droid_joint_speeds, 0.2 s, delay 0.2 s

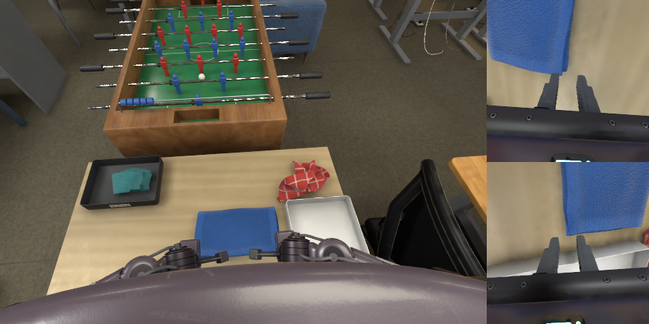R joints -7 46 -55 118 -18 -68 -8, 250 -127 75, 21 1 -98, 98 2 21, 24. L joints -7 46 -57 118 -16 -69 -7, 246 123 74, 21 0 -98, -98 -2 -21, 24. Torso joints 878. Base. Camera 120 -5 815, 53 -4 -85, -7 -100 0

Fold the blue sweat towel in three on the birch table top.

[0.00, 0.00, -0.01, 0.00, 0.01, 0.00, 0.00, 0.79, 0.00, 0.00, -0.01, 0.00, 0.01, 0.00, 0.00, 0.78, 0.000, 0.000, 0.000, 0.00]
